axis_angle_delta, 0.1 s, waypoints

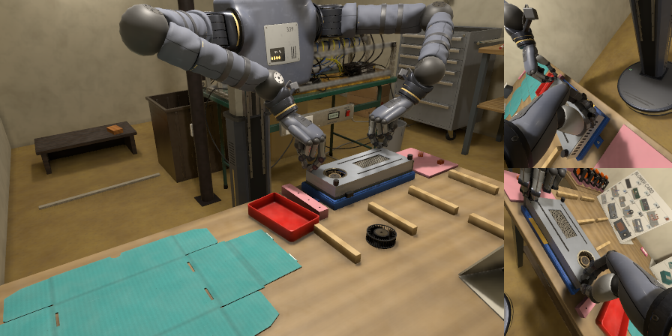R 409 -133 74, -1 -1 -100, 90 44 -1, 4, tips 15 37 124, 24 57 125, 6 54 124, -10 41 57, -22 40 52. L 417 123 75, 0 1 -100, 43 90 1, 4, tips 14 -35 124, 24 -53 125, 6 -54 126, -10 -41 57, -21 -40 52. Base. Camera 1061 -685 468, -78 46 -43, 53 85 -4

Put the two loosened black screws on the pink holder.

right position: 0.1 0.2 0.0; rotation: 0.03 0.00 1.00 25.5; gripper: 0.0; thumb: 0.1 1.0 -0.3; index: -0.1 -0.6 -0.2; middle: 0.0 -0.4 -0.2; ring: 0.0 0.1 -0.1; little: 0.0 0.1 -0.1
left position: -0.2 0.1 0.0; rotation: -0.02 -0.01 1.00 25.2; gripper: 0.0; thumb: 0.2 -1.2 -0.4; index: -0.1 0.5 -0.2; middle: 0.0 0.6 -0.3; ring: -0.1 -0.1 -0.1; little: 0.0 -0.1 -0.1
base: 0.0 0.0 0.0
